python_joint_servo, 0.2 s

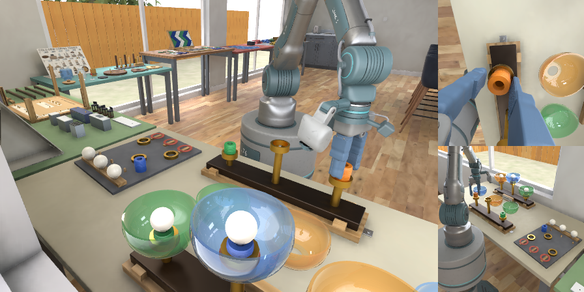R joints -67 23 108 0 48 153, 226 467 154, 0 1 -100, 100 8 0, 46. Torso joints 119. Base. Camera 737 805 484, -43 -79 -44, -88 47 1
arm.servo_j([-1.174, 0.404, 1.894, -0.001, 0.835, 2.670])
arm.gripper.move(0.046)
torso.move(0.119)
base.move(0.000, 0.000, 0.000)

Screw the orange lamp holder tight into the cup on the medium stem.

arm.servo_j([-1.183, 0.418, 1.870, 0.002, 0.845, 2.258])
